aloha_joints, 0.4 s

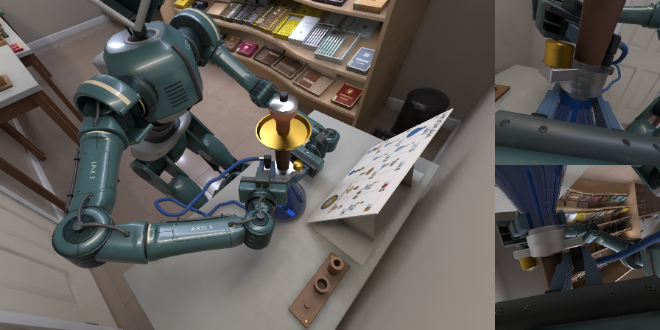R joints 83 60 -99 91 -14 68 79, 429 -153 227, -22 94 -25, -97 -23 0, 19. L joints 51 -5 -41 39 -62 90 -94, 464 -131 160, -48 -88 0, -88 48 1, 48. Torso joints 329. Base. Camera 575 -519 722, -31 55 -77, 93 36 -11
[0.897, -0.089, -0.721, 0.688, -1.079, 1.562, -1.649, 0.43, 1.442, 1.044, -1.726, 1.596, -0.245, 1.190, 1.385, 0.17, 0.329, 0.000, 0.000, 0.000]

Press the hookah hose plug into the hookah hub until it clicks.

[0.898, -0.091, -0.721, 0.684, -1.079, 1.562, -1.653, 0.34, 1.438, 1.048, -1.726, 1.597, -0.245, 1.183, 1.383, 0.31, 0.329, 0.000, 0.000, 0.000]
